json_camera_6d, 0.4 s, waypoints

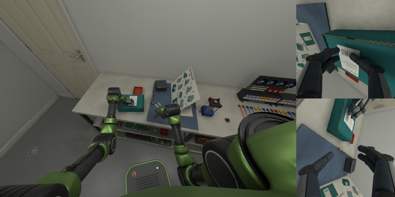R 54 71 806, -49 -26 83, -29 -85 -43, 60, tips 0 -39 145, 12 38 146, -12 38 147. L -162 43 914, 61 34 71, -79 17 59, 24, tips 0 18 144, 12 -23 147, -12 -23 147. Base. Head -12 52. Camera 843, 0 -62 -79
{"right": {"position": [0.054, 0.071, 0.806], "rotation": [-0.822, 0.452, -0.346, -0.287, -0.854, -0.433], "gripper": 0.060, "thumb": [0.000, -0.039, 0.145], "index": [0.012, 0.038, 0.146], "middle": [-0.012, 0.038, 0.147]}, "left": {"position": [-0.162, 0.043, 0.914], "rotation": [-0.078, 0.924, -0.374, -0.785, 0.174, 0.594], "gripper": 0.024, "thumb": [0.000, 0.018, 0.144], "index": [0.012, -0.023, 0.147], "middle": [-0.012, -0.023, 0.147]}, "base": [0.000, 0.000, 0.000], "head": [-0.208, 0.906]}

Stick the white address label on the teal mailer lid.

{"right": {"position": [0.055, 0.071, 0.807], "rotation": [-0.822, 0.452, -0.346, -0.288, -0.855, -0.432], "gripper": 0.060, "thumb": [0.000, -0.039, 0.145], "index": [0.012, 0.038, 0.146], "middle": [-0.012, 0.038, 0.147]}, "left": {"position": [-0.162, 0.036, 0.903], "rotation": [-0.079, 0.921, -0.381, -0.782, 0.180, 0.597], "gripper": 0.077, "thumb": [0.000, 0.058, 0.145], "index": [0.012, -0.038, 0.147], "middle": [-0.012, -0.038, 0.147]}, "base": [0.000, 0.000, 0.000], "head": [-0.206, 0.907]}
